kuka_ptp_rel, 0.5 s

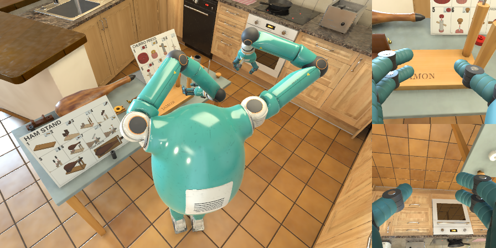R joints 111 96 -67 129 -79 105 -168, 354 -343 1178, 30 -28 -91, 72 70 2, 52, tips 0 -35 145, 12 34 146, -12 34 146. L joints 133 -4 -112 90 -102 98 56, 444 -69 1025, 81 47 -35, 50 -87 -2, 48, tips 0 33 145, 12 -32 146, -12 -32 146. Torso joints 482. Base. Camera -488 184 1788, 64 -17 -75, -21 -98 5

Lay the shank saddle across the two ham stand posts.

R: PTP_REL {A1 -0.05, A2 0.06, A3 -0.02, A4 -0.03, A5 -0.04, A6 -0.05, A7 -0.09}
R: GRIP(51.7)
L: PTP_REL {A1 -0.02, A2 -0.05, A3 -0.01, A4 -0.12, A5 0.00, A6 0.00, A7 -0.08}
L: GRIP(48.1)
SET_base({forward -14.6, left 83.6, turn_left -2.98})
